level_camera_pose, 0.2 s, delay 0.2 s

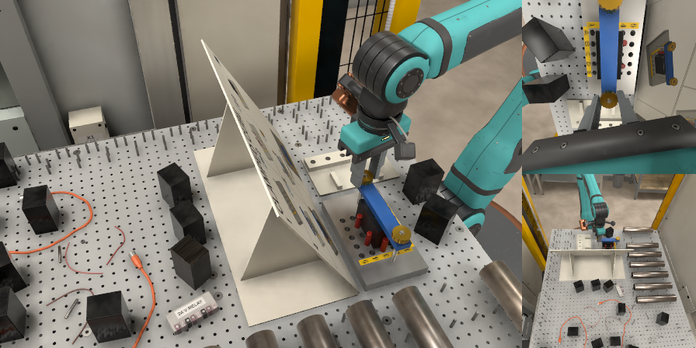R 186 626 595, 0 100 -1, -86 0 -52, 30. Base. Camera 726, 0 72 69, 100 0 0
R547656399500600499414500448030 B500500500

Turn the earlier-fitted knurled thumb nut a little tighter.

R546657399500600500409500542000
